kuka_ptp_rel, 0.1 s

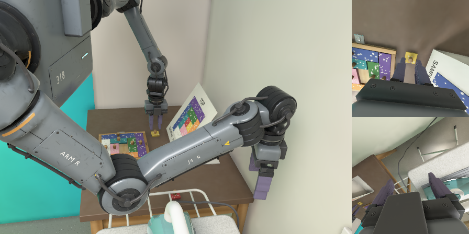R joints 29 -14 -24 84 0 -115 27, 526 4 274, 0 0 -100, 0 -100 0, 94. L joints 19 88 -82 94 -27 -5 20, 186 580 48, 0 0 -100, 95 30 0, 27. Torso joints 783. Base. Camera 354 -618 782, -6 87 -49, 99 10 6

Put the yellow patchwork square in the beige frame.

L: PTP_REL {A1 -0.14, A2 -0.61, A3 -0.07, A4 -0.69, A5 0.21, A6 0.04, A7 -0.13}
